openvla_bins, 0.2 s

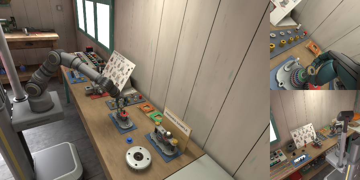R -89 101 1013, -8 86 51, 86 -20 48, 26, tips 13 20 104, 20 58 105, 6 58 105. Base. Camera 726, 8 -86 -51

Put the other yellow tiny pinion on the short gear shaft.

128 129 129 128 128 128 34 128 128 128 128 128 128 128 128 128 128 128 128
